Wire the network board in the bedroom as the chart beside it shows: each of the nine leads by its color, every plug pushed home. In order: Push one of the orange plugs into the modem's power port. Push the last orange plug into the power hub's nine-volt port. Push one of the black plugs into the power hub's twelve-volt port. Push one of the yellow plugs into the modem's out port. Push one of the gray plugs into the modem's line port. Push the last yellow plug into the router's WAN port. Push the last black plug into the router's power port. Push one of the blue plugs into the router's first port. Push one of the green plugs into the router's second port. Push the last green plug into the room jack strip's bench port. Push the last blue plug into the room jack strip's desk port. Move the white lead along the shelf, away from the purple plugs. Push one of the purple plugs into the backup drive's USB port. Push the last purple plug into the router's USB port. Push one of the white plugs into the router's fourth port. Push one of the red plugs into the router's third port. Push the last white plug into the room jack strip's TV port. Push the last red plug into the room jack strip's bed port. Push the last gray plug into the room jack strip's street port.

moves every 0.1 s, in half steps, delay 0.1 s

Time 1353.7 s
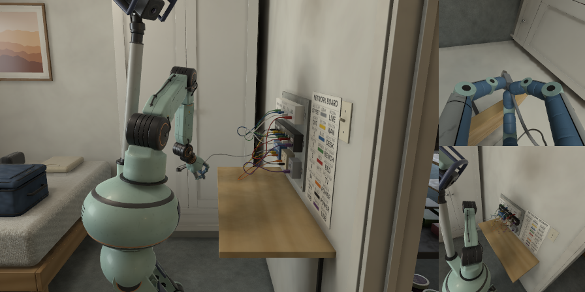C513 R478636673533568566521427565006t500481645i507500636m493499636e462510608

R509442496
R505460497
R503480498
hold
hold
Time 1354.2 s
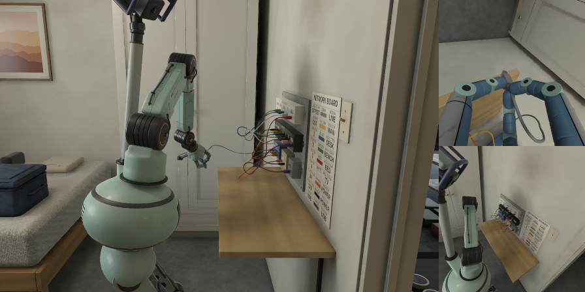C513 R480622672533568565521427565006t500481645i507500636m493499636e462498600

hold
hold
hold
R501486502497488499500
R502470503493476497500
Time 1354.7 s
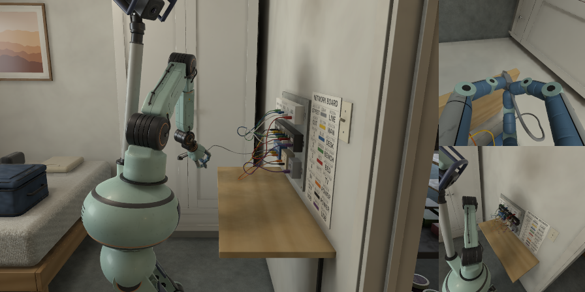C513 R480622672533568565521427565006t500481645i506500636m493499636e462498600

R510452501487466494500
R519440500482456491500
R536438500477456487500
R549440498473460484500
R558444500470466484500
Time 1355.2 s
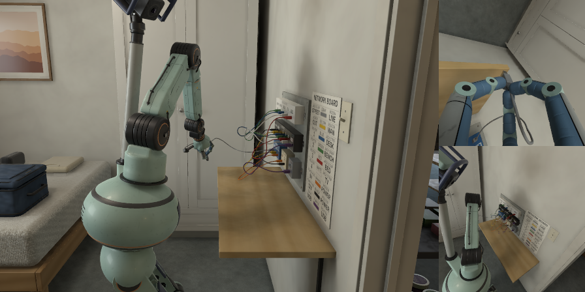C513 R484610672517575564493436577006t500481645i506501636m493499636e467487588

R562446500468468485500
R559446499470470487500
R559444499468468485500
R555446500468468480500
R552450499467468476500
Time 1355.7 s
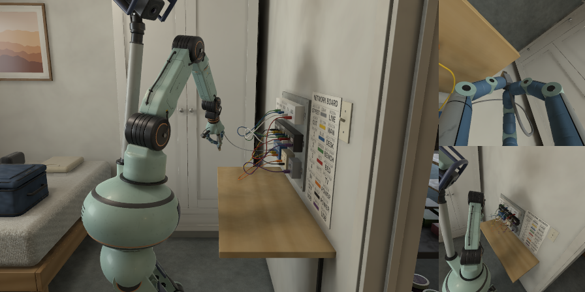C513 R499595671511589545460463584006t500481645i506501636m493499636e471482581

R550454500471470471500
R550458500472472466500
R552460502472474461500
R550460503472476461500
R550460503473478460500
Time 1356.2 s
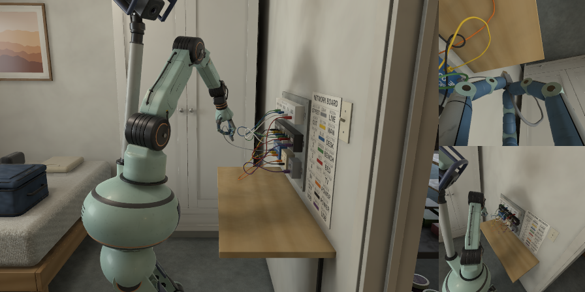C513 R514583670527593525432500573006t500481645i506501636m493499636e471484582

R548460504472480458500
R545462506471482457500
R545462506473482456500
R543462507473482456500
R543462507473484456500
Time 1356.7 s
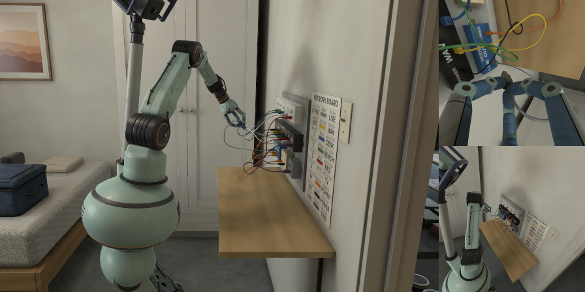C513 R528571671557582510428544554006t500481645i506501636m493499636e469487587

R544464509473486456500
R544464509473484456500
R547462510473484456500
R552464509473486456500
R557466510474488457500
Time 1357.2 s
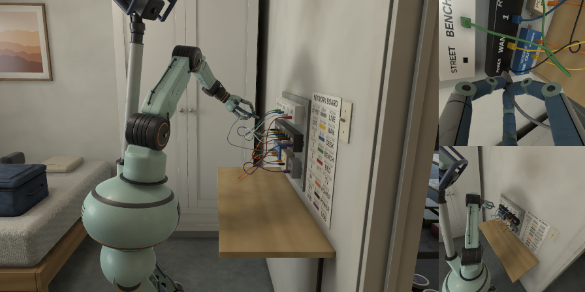C513 R542559672584555502447580528006t500481645i506501636m493499636e468492593

R560470511477490462500
R554482505485494477500
R544494502493496490500
R524500501
hold
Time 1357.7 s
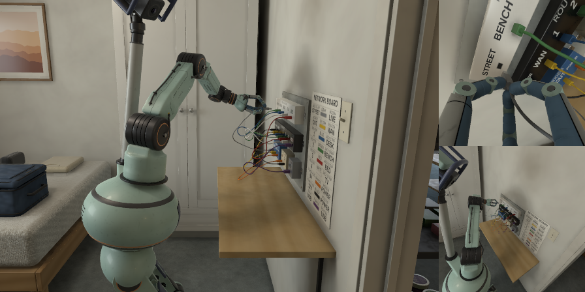C513 R557552673595532501468594510006t500481645i506501636m493498636e472498596

R500500500
hold
hold
hold
R506500501499500498500
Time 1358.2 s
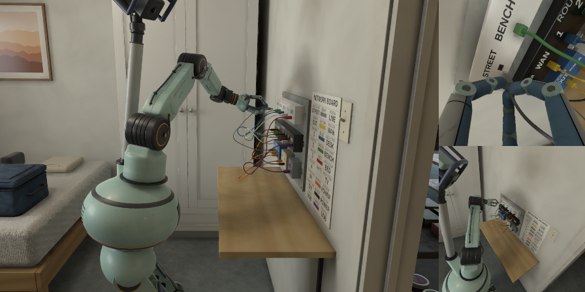C513 R558552674595532502468594510006t500481645i506501636m493498636e473498596

R511500502498502497500
R514502503495502496500
R513502501495502496500
R514500500495502496500
R513500501496502498500
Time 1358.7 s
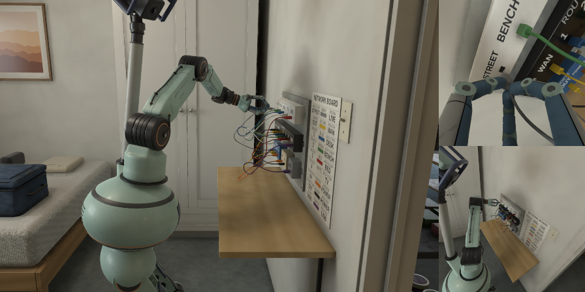C513 R560552674596529500471595507006t500481645i506501636m493498636e474501598

R511500502
R507502500
R506500498
R506500501
R506500501
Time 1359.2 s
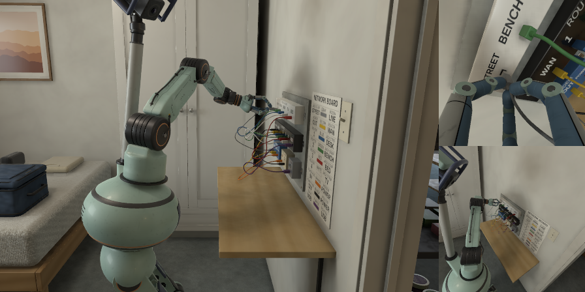C513 R563552674596528498472596506006t500481645i506501636m493498636e475503599

R506500501
hold
hold
hold
R504500499
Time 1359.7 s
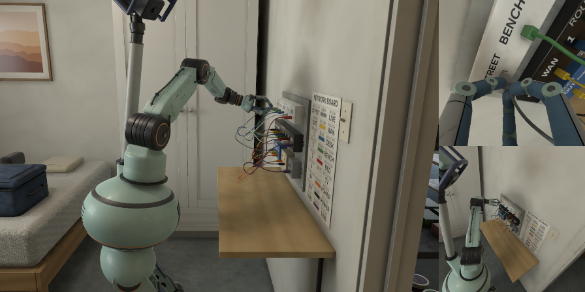C513 R564552674596528498472596506006t500481645i506501636m493498636e475503599

R509500499
R512500499
R513500501
R514500500
R516500499
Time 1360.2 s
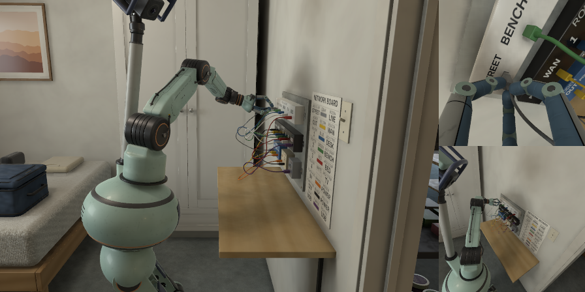C513 R566552674596528498472596506006t500481645i506501636m492498636e476504599

R518500498
R519500500i490497494
R519502500
hold
hold
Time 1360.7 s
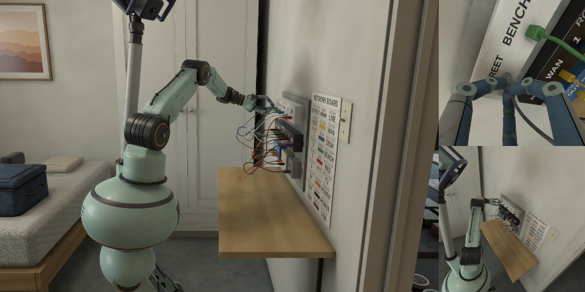C513 R567552675596528498472596506006t500482645i507501635m492499635e477505599

hold
R518504498
R518506498
hold
R518506498
R518508495
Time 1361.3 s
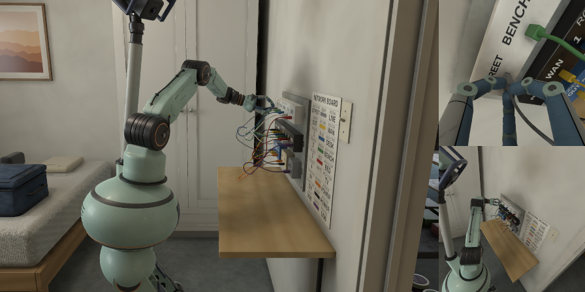C513 R567552675596528498472596506006t500482645i507500635m492499635e477505599

hold
hold
R512504499m511498493
Rm511498494
hold
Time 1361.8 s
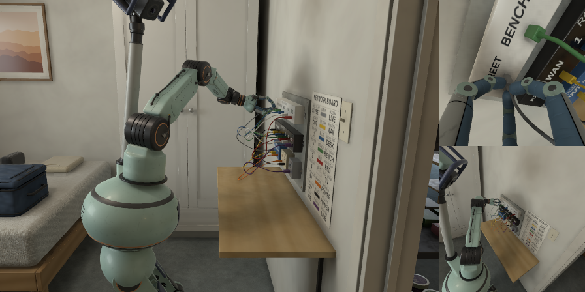C513 R568552674596528498472596506006t500481645i507500635m493499635e477505599

Ri491497495
R504506499
R499506498
R494506499
R493506500
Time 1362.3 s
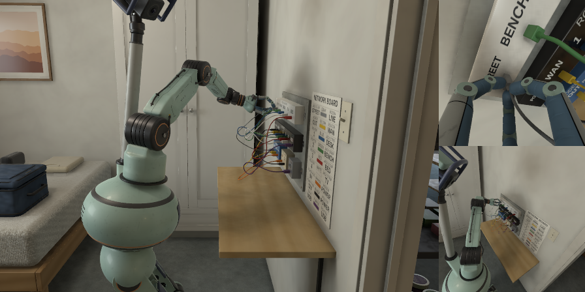C513 R567552674596528498472596506007t500481645i507500635m492499636e477505599

hold
hold
hold
R498502501t500514485i498503496m501503496
R501502502t500503484i509510496m490510495
Rt500496483i514513495m485514494
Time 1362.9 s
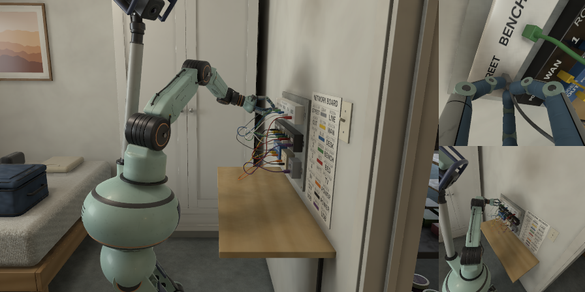C513 R567553674596528498472596506006t500482644i508501636m492499636e477505599

Rt500490489i515512495m486514495
R500500500t500492499i507505500m494506501
Rt500498504i501500501m499501502
Rt500501505i498497502m502498503
hold
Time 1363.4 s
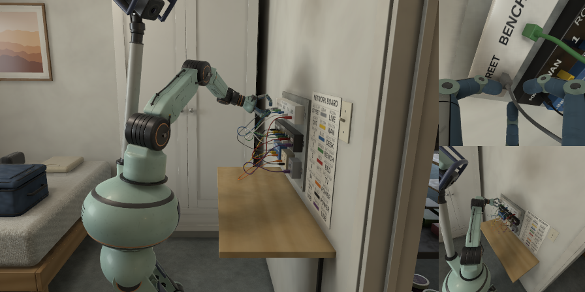C513 R567553674596528498472596506033t500476630i521513631m479513631e477505599

Ri499499501
hold
R496498501
R480482499
R458464499
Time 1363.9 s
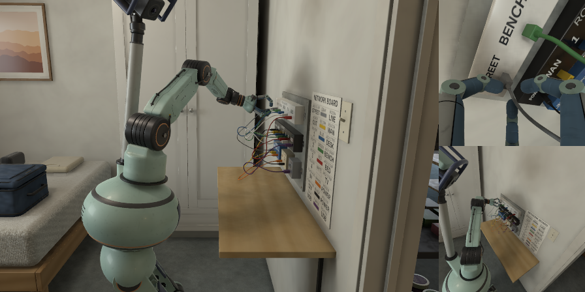C513 R566552674596528498472596506029t500478632i519511633m481512633e477505599

R428446497502500503500
R405442498503500508500
R388454497501500509500
R379474499500502507500
R379486499
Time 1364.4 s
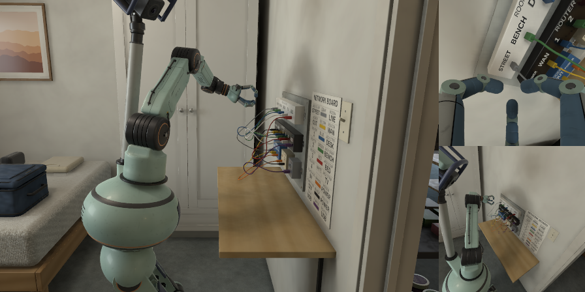C513 R543540674595532499468594507028t500478632i519511633m481511633e467493594

R387492500499502498500
R412496498497502492500
R440498499496500491500
R471500500
hold
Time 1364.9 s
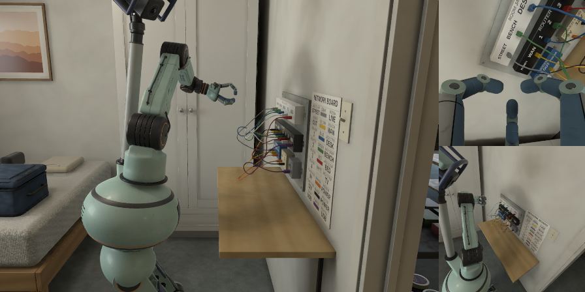C513 R520538673596528499472596506028t500478632i519511633m481511633e455488593

R500500500500502500500
hold
hold
hold
hold
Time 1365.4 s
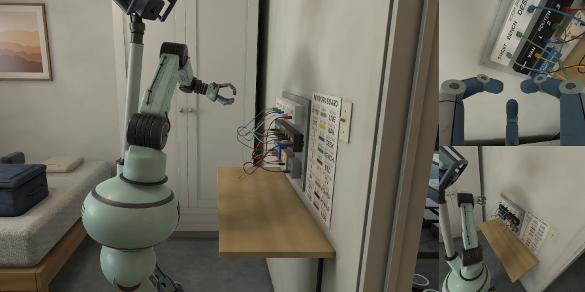C513 R520538673596528498472596506028t500478632i519511633m481511633e455488594

hold
hold
hold
hold
hold
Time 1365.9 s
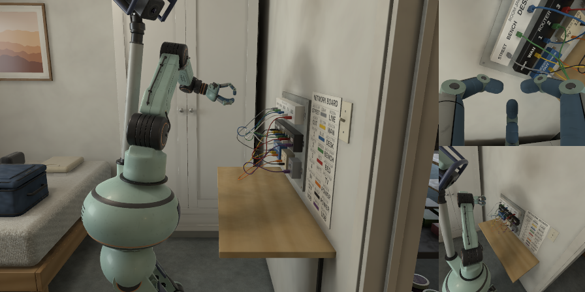C513 R520538673596528498472596506028t500478632i519511633m481511633e455488594

done
